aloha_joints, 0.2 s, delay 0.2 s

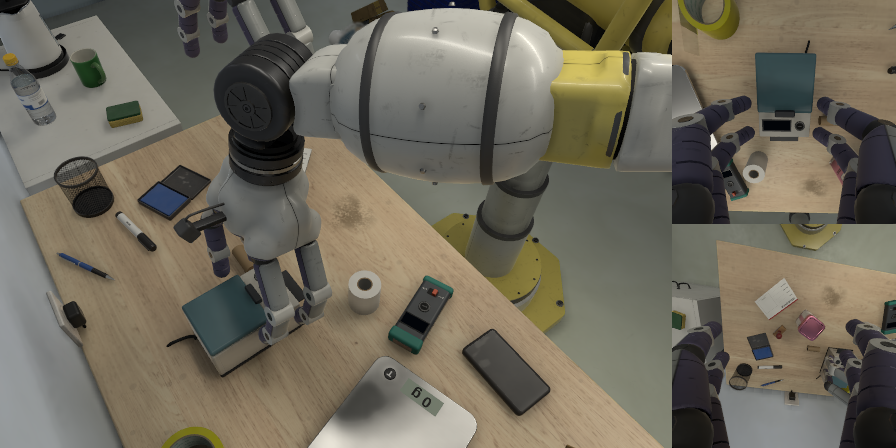R joints 127 6 -112 68 -50 89 126, 728 0 262, 0 0 -100, -34 94 0, 202, tips 29 -117 235, 29 116 235, -29 116 235, -29 -116 235. L joints 119 30 -119 85 -73 75 -32, 836 286 91, 17 3 -98, 19 -98 0, 108, tips 29 67 235, 29 -67 235, -29 -67 235, -29 67 235. Torso joints 557. Camera 897 695 742, -26 -57 -78, -90 43 -1
[2.071, 0.531, -2.075, 1.478, -1.271, 1.304, -0.551, 0.54, 0.029, 0.067, 0.235, 0.029, -0.067, 0.235, -0.029, -0.067, 0.235, -0.029, 0.067, 0.235, 2.215, 0.097, -1.956, 1.194, -0.870, 1.560, 2.194, 1.00, 0.029, -0.117, 0.235, 0.029, 0.116, 0.235, -0.029, 0.116, 0.235, -0.029, -0.116, 0.235, 0.557]

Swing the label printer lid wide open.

[2.068, 0.534, -2.076, 1.482, -1.276, 1.298, -0.548, 0.50, 0.029, 0.061, 0.235, 0.029, -0.061, 0.235, -0.029, -0.061, 0.235, -0.029, 0.061, 0.235, 2.214, 0.097, -1.956, 1.194, -0.869, 1.560, 2.194, 1.00, 0.029, -0.117, 0.235, 0.029, 0.116, 0.235, -0.029, 0.116, 0.235, -0.029, -0.116, 0.235, 0.557]
